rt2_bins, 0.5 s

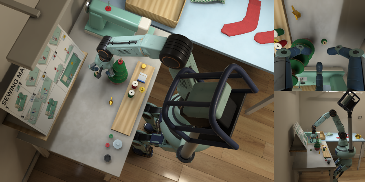R 421 -33 148, 4 0 -100, 90 -44 3, 46, tips 0 -31 133, 27 15 133, -26 15 133. Base. Camera 233 579 1637, -1 -36 -93, -93 -35 14

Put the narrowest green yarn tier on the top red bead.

0 155 120 60 129 124 89 172 128 128 128 128 128 128 128 128 128 128 128 128
